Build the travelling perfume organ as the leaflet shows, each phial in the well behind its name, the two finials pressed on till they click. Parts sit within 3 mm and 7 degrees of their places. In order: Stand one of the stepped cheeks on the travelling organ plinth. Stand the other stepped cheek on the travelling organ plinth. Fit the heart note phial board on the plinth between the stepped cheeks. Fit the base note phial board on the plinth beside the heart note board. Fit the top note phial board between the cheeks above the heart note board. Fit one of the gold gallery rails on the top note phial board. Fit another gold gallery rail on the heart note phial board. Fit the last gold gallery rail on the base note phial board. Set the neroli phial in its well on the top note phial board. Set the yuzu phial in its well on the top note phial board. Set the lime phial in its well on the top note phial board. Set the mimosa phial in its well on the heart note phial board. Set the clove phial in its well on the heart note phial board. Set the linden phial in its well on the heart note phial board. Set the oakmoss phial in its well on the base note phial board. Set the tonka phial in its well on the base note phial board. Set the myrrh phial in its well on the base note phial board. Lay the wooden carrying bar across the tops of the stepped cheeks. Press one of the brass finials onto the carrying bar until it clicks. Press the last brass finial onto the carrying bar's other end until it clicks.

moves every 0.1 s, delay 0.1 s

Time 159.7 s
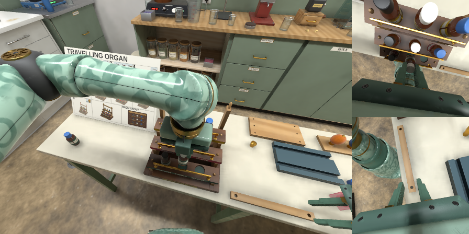C549 R596617264455588512525500597033e632514211 L505593298500600500597500477020e434537310 E500550

L500516498501500499500
L500518499
L500516499
L500510500e500512499
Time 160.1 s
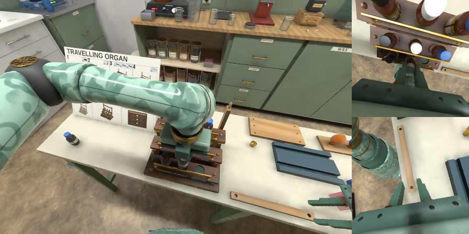C549 R596617264455588512525500597033e632514211 L505598297500600501597500477020e434541310 E500550

L500506500
L500504500
L500505499
L500505499
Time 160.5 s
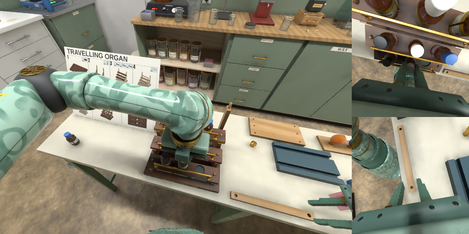C549 R596617264455588512525500597033e632514211 L505602297501600501597500477020e434545310 E500550

L499505500
L499503500
hold
hold
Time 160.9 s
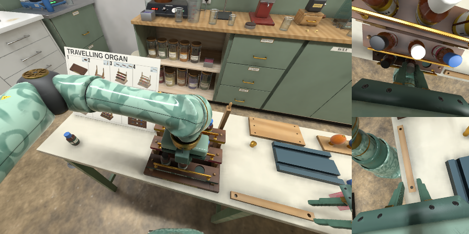C549 R596617264455588512525500597033e632514211 L505604297501600501597499477020e434546310 E500550

L500500499500500500510
L500500499500500500509
hold
L500500500
L500495500
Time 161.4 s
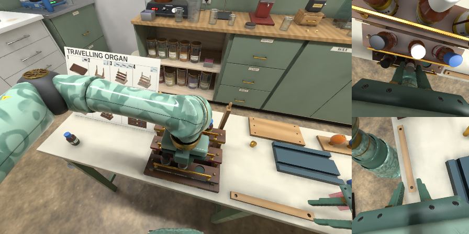C549 R596617264455588512525500597033e632514211 L505604297501600501597499477030e434546310 E500550

L500487500
L494483500
L483485501
L469489504500500500513
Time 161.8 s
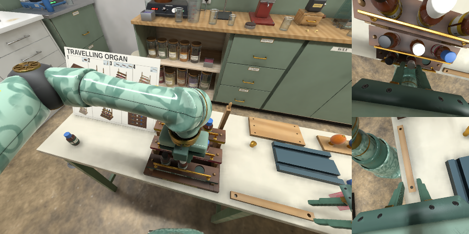C549 R596617264454588512525500597033e631514211 L504600297501600501597500477029e433543310 E500550

L455494506e455499491
L447498509e446504485
L444501511e444505480
L444502513e444504475
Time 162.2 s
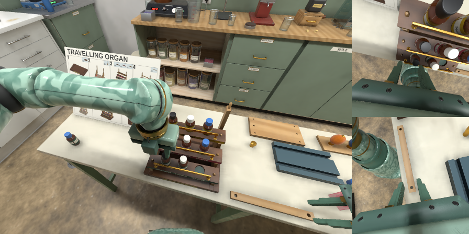C549 R596617264454588512525500597033e632514211 L484597301501600501597499476042e414542306 E500550

L445503514500500501500e449504472
L445503515e453505468
L445503517
L445504518
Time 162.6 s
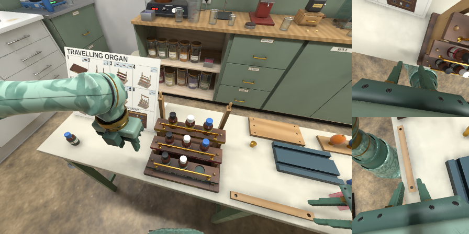C549 R596617264454588512525500597033e632514211 L461598307501600501597499476042e391544294 E500550

L446504517
L446504517
L446504518500500501500
L446504518
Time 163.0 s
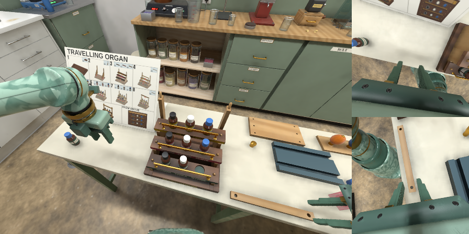C549 R596617264454588512525500597033e632514212 L437600315501600501597499476042e376545279 E500550

L446503518
L446503517
L446502517500500501500
L449501514
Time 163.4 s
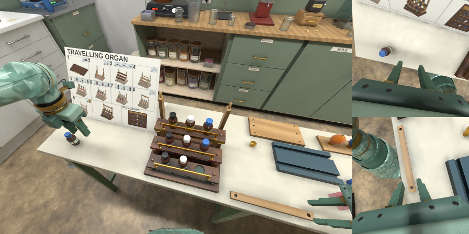C549 R596617264454588512525500597033e632514212 L414602323501600500597499476042e369544267 E500550

L455500511
L466502508
L481505504
L492505502
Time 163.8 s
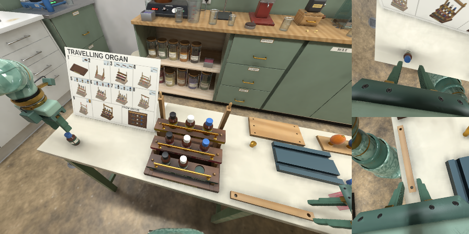C549 R596617264455588512525500597033e632514212 L397603328500600500597500476042e366544262 E500550

L497503501
hold
hold
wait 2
L500507500
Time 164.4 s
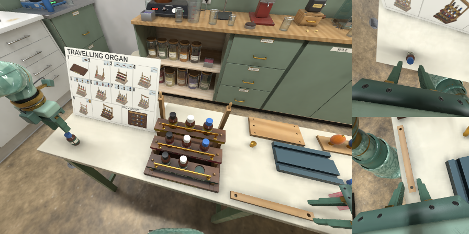C549 R596617264455588512525500597033e632514211 L395604328500600500597500476042e366544262 E500550

L500515500
L499521500
L499523500
L500519499
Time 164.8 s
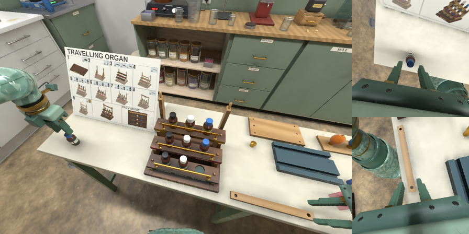C549 R596617264455588512525500597033e632514211 L395610328500600500597500476042e367546262 E500550

L500513499
L500506500
L500502500
hold
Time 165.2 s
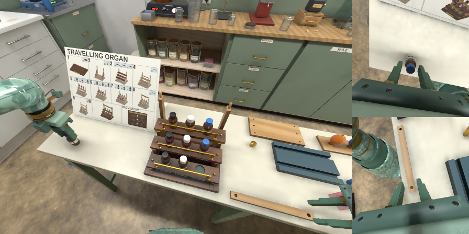C549 R596617264455588512525500597033e632514212 L395616328500600500597500476042e367548262 E500550

L500499499500500500460
hold
hold
hold
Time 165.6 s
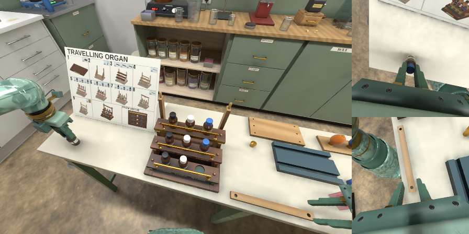C549 R596617264455588512525500597033e632514211 L395616328500600500597500476020e367548262 E500550

hold
L502494499
L506487499
L519484496
L534483493
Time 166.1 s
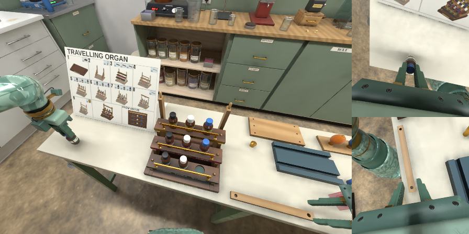C549 R596617264455588512525500597033e632514212 L397612328500600500597500476020e367547262 E500550

L545483491
L549484491
L551485490
L552485490
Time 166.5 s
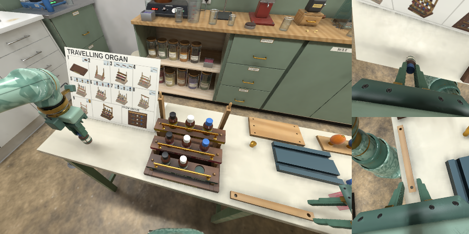C549 R596617264455588512525500597033e632514212 L416605324499600501597501476020e369547267 E500550

L552485489
L551485488
L550484487
L549482485
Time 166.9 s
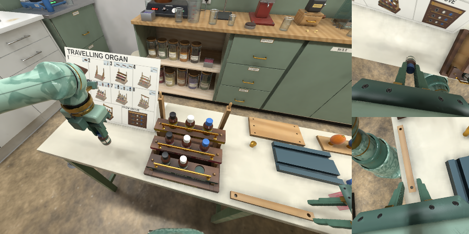C549 R596617264455588512525500597033e632514212 L439599319499600500597501476020e376545279 E500550

L548481483
L547480481
L545478479
L544478478
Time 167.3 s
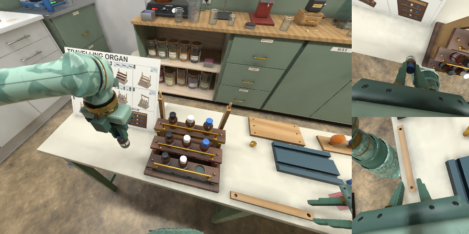C549 R596617264455588512525500597033e632514211 L459591311499600501597501476020e388540292 E500550

L546481479
L549486481
L551491483
L552494486e552492519
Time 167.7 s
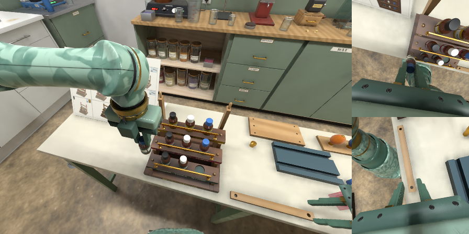C549 R596617264455588512525500597033e632514212 L480584302499600500597501476020e405530302 E500550

L553497488e555496515
L553501490e554499511
L552505492500500499500e553503507
L550509493e550508504
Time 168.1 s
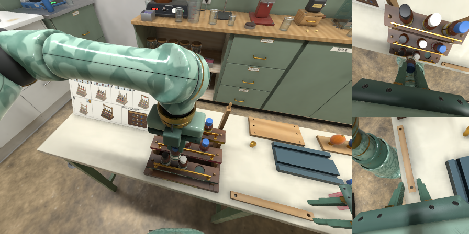C549 R596618264455588512525500597033e632514212 L502584297499600500597501476020e428527309 E500550

L542515494
L532520495
L519518497
L508513499
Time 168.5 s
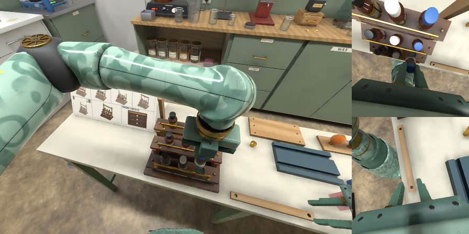C549 R596617264455588512525500597033e631514211 L518590294499600500597501476020e447531310 E500550

L501507501
L500503501
hold
hold
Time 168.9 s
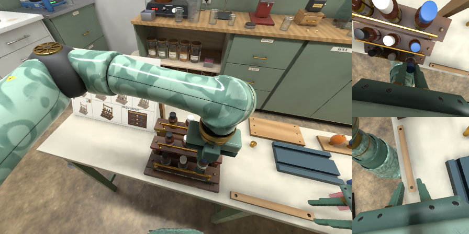C549 R596617264455588512525500597033e632514211 L520593294500600500597500476020e449534310 E500550

hold
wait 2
L499508500
L499516500501500500500
L499518500
